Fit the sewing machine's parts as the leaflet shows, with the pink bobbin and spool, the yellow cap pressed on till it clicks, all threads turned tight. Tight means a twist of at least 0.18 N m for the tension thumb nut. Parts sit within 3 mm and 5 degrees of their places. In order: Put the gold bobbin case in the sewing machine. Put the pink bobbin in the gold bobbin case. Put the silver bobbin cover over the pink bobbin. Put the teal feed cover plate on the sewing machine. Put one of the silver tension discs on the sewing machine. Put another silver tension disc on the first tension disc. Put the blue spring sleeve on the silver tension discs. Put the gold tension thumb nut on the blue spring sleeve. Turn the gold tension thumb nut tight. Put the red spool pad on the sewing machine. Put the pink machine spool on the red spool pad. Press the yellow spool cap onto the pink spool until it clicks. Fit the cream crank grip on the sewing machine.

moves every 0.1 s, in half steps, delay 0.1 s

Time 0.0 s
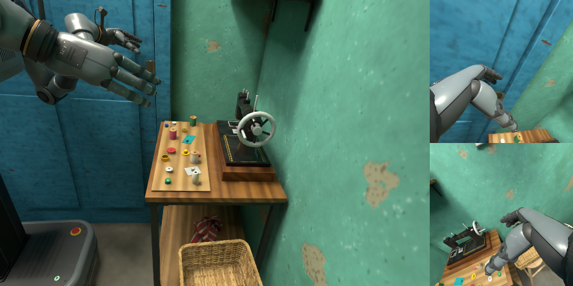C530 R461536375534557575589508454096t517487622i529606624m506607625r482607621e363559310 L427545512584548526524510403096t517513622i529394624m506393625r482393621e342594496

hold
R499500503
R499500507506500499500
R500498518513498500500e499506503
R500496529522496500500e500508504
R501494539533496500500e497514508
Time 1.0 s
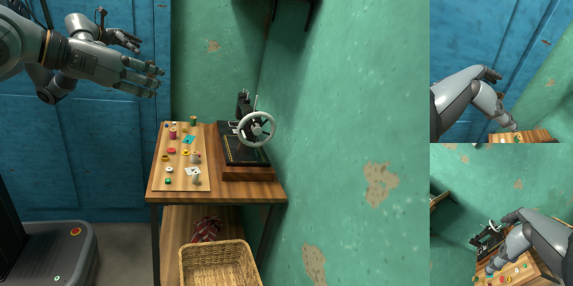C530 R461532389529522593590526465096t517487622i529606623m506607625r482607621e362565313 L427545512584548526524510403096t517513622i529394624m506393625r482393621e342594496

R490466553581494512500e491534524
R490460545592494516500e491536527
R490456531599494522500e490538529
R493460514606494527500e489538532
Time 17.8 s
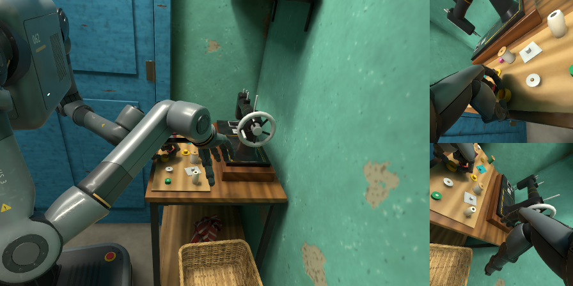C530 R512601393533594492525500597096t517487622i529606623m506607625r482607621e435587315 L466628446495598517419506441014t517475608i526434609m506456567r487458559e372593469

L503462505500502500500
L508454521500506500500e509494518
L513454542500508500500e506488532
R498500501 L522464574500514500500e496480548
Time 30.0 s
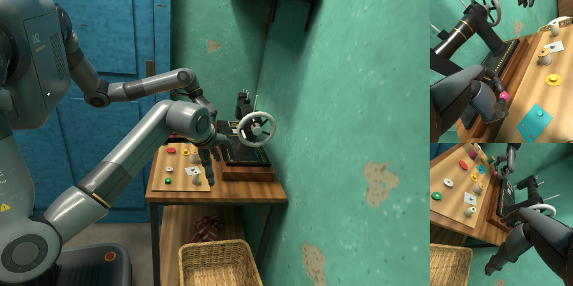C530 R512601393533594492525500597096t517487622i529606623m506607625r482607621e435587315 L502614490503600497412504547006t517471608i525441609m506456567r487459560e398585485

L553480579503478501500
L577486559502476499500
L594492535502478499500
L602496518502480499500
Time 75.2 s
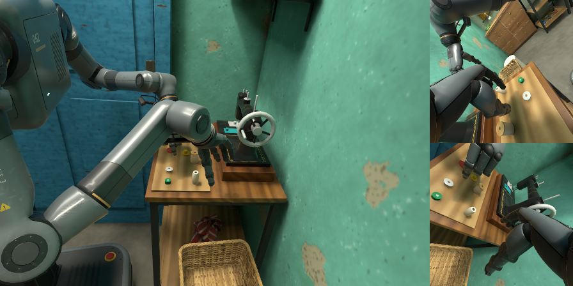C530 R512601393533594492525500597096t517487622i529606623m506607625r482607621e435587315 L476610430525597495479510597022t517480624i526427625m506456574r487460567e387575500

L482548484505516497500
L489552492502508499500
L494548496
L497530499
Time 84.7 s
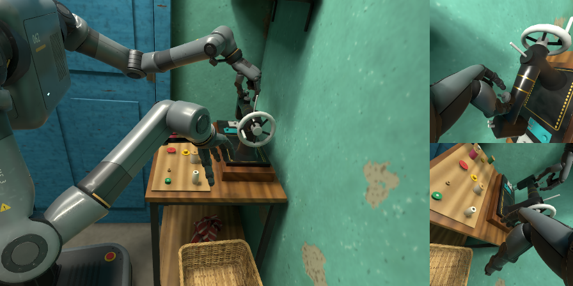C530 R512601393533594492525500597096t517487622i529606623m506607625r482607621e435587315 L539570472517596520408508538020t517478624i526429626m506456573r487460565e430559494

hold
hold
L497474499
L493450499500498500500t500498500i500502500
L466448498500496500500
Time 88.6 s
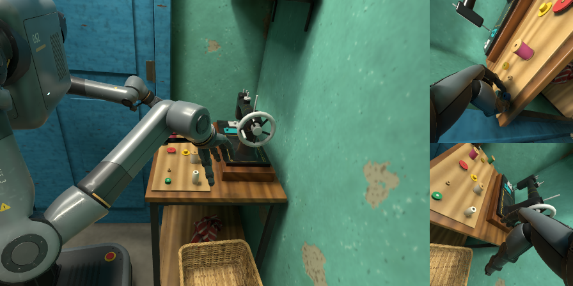C530 R512601393533594492525500597096t517487622i529606623m506607625r482607621e435587315 L457627513512594532401512501013t517474624i525434625m506456575r487460567e340573483

L500500500
Lt500496499i500502500
Lt500493499i500504500
hold
Lt500496500i500504500
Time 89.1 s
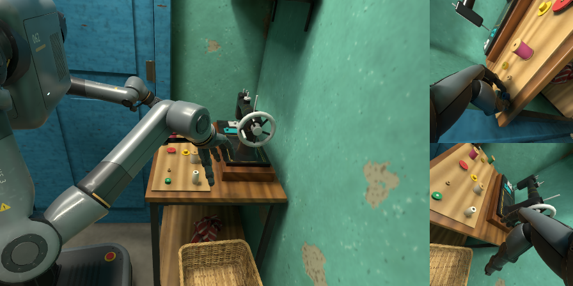C530 R512601393533594492525500597096t517487622i529606623m506607625r482607621e435587315 L457627513512594532401512501006t517469623i525437625m506456575r487460567e340573483

Lt500497500i500504500
Lt500502500i500500501
Lt501498499i500503499m500500499r500500499
Lt501495499i500505498m500500497r500500497
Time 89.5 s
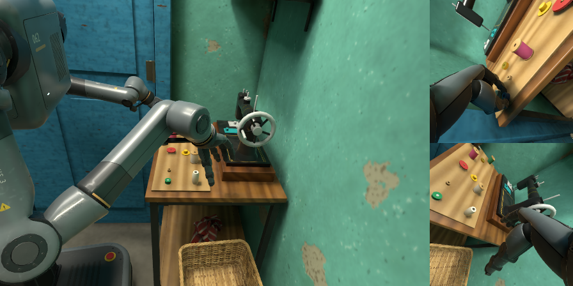C530 R512601393533594492525500597096t517487622i529606623m506607625r482607621e435587315 L457627513512594532401512501006t517469623i525438625m506456575r487460567e340573483

hold
Lt500494499i499505499m500500497r500500497
Lm500500497r500500497
Li500506498m500500497r500500497
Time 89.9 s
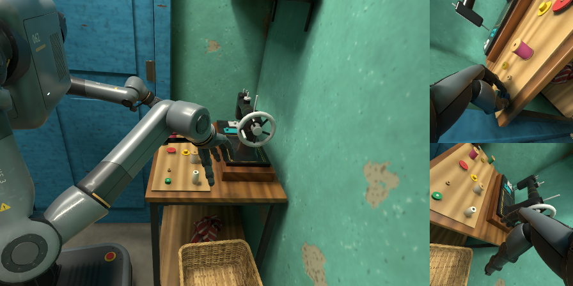C530 R512601393533594492525500597096t517487622i529606623m506607625r482607621e435587315 L456627513512594532401512501004t516467623i525439625m506456571r487459563e340573483

Lt501494499m500500497r500500497
L500498500m500500497r500500497
L500492500
L500484500t502493498m500500497r500499498
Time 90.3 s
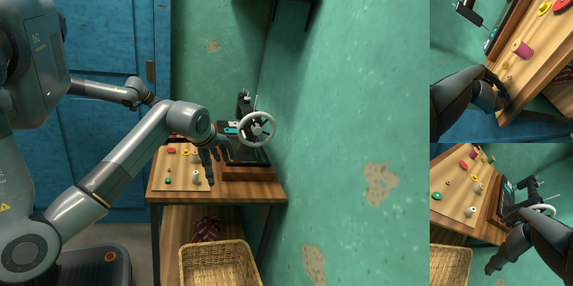C530 R512601393533594492525500597096t517487622i529606623m506607625r482607621e435587315 L457626513512594532401512501003t516467624i525440624m506456567r487459559e340573483

L500472500
L502462499
L511452495
L523444489
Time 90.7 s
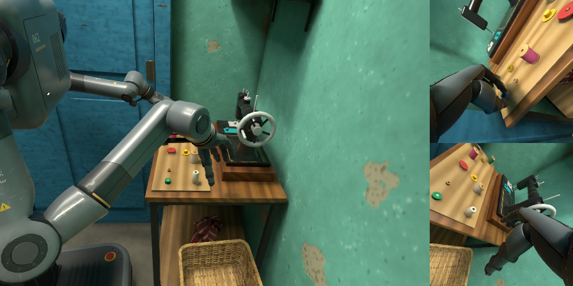C530 R512601393533594492525500597096t517487622i529606623m506607625r482607621e435587315 L457618512512594532401512501003t516467623i525439625m506456565r487458558e340571486

L549438477
L570438467
L579440460
L582440459
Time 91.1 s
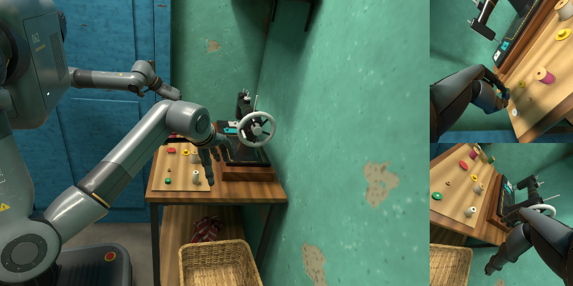C530 R512601393533594492525500597096t517487622i529606623m506607625r482607621e435587315 L471605506512594532401512501003t516467623i525439625m506456565r487458558e353574492

L581440457
L581440457
L580442458
L582442459
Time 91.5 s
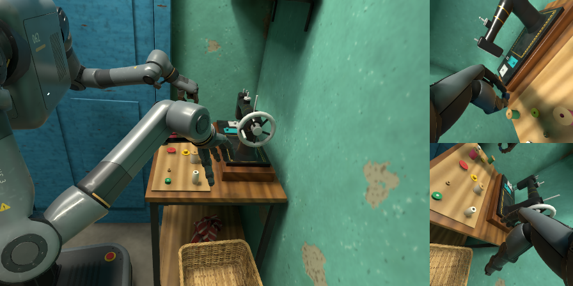C530 R512601393533594492525500597096t517487622i529606623m506607625r482607621e435587315 L486594498511594532401512501003t516467623i525439625m506456565r487458558e369577496

L582440459
L582440459
L580440458
L580440458
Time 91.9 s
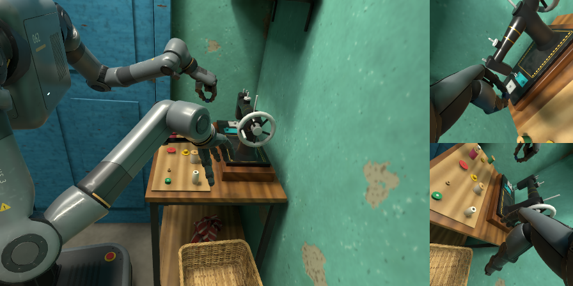C530 R512601393533594492525500597096t517487622i529606623m506607625r482607621e435587315 L504582490511594532401512500003t516467623i525439625m506456565r487458558e393576498

L580440458
L580440460502500499500
L580440460
L580442458
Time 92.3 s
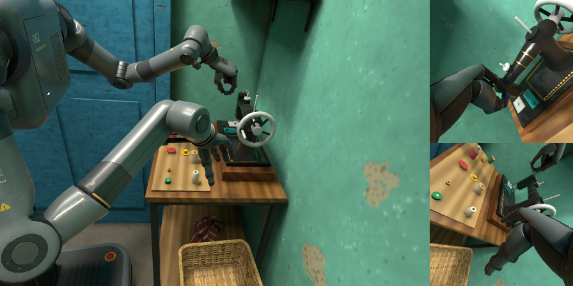C530 R512601393533594492525500597096t517487622i529606623m506607625r482607621e435587315 L523567480511594533401511500003t516467623i525439625m506456565r487458558e421568493

L576446459
L566454466
L546480476
L525506488
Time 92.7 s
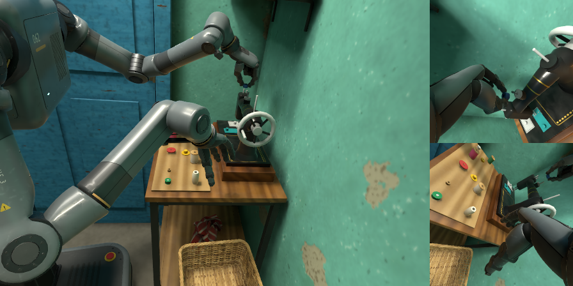C530 R512601393533594492525500597096t517487622i529606623m506607625r482607621e435587315 L537559473511594533401511500003t516467623i525439625m506456565r487458558e435560486

L509514496
hold
hold
hold
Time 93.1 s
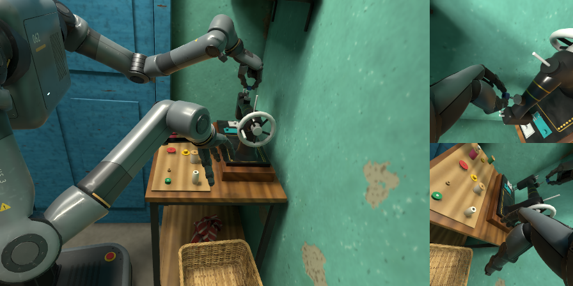C530 R512601393533594492525500597096t517487622i529606623m506607625r482607621e435587315 L539560472511594533401512500003t516467623i525439625m506456565r487458558e436560485

hold
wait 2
L498506501
L500514500
L500516500t503494499r500499500
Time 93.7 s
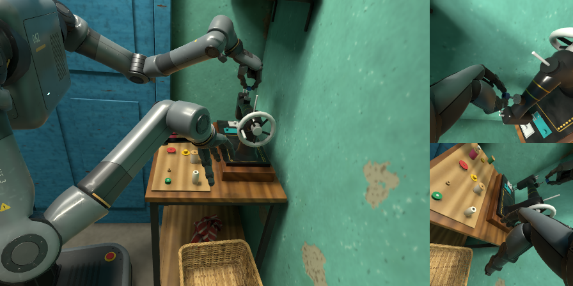C530 R512601393533594492525500597096t517487622i529606623m506607625r482607621e435587315 L538562473511594533401512500003t516467623i525439625m506456565r487458558e435561486

L500514500
L500508500
hold
hold
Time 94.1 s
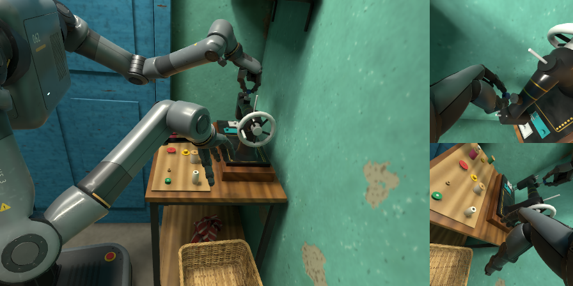C530 R512601393533594492525500597096t517487622i529606623m506607625r482607621e435587315 L539564473511594533401512500003t517467624i525439625m506456565r487458558e434561485

L500516500
L500530500t501495498i500505499
L498524501t500498500i500502500
Lt500501500i500499500
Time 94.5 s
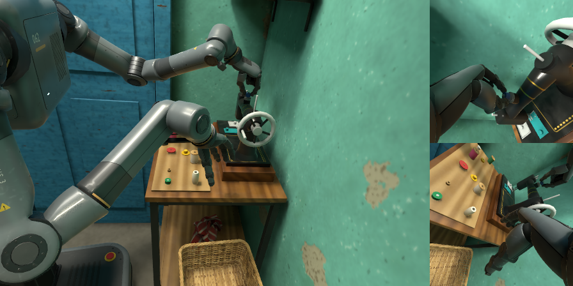C530 R512601393533594492525500597096t517487622i529606623m506607625r482607621e435587315 L539568473511594533401512500004t517467623i525438625m506456565r487458558e433563485

L500500500t500502500
Lt500502500i500498500
Lt500503500i500498500
Lt500504500i500496500
